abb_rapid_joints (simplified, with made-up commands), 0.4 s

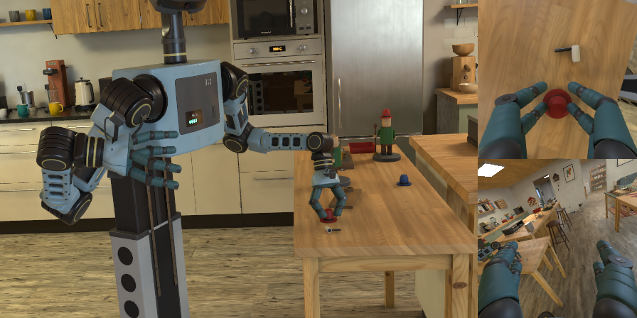R joints -33 15 75 135 -58 88 -121, 286 -364 358, 75 64 -19, 56 -76 -33, 112, tips 19 -66 131, 19 66 131, -19 66 131, -19 -66 131. L joints -27 36 13 119 52 -79 46, 347 322 31, 22 -26 -94, -77 -63 0, 29, tips 19 23 131, 19 -23 131, -19 -23 131, -19 23 131. Torso joints 811. Base. Camera 953 -1235 599, -49 84 -22, 87 49 -7
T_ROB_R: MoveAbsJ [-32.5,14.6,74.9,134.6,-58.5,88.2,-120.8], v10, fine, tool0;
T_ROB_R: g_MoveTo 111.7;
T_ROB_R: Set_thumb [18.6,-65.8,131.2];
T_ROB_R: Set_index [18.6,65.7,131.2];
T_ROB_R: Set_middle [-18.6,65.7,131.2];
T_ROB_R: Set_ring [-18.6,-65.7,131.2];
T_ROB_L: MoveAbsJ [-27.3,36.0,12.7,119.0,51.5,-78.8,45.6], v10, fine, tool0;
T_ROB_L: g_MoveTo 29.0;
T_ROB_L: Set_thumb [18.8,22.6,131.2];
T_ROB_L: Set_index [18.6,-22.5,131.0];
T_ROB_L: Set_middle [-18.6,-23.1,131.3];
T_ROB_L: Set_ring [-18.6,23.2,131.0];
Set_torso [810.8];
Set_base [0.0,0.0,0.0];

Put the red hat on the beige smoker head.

T_ROB_L: g_MoveTo 4.5;
T_ROB_L: Set_thumb [18.8,12.6,128.2];
T_ROB_L: Set_index [18.6,-7.5,126.0];
T_ROB_L: Set_middle [-18.6,-7.1,126.3];
T_ROB_L: Set_ring [-18.6,8.2,126.0];
Set_base [-0.1,0.1,0.0];
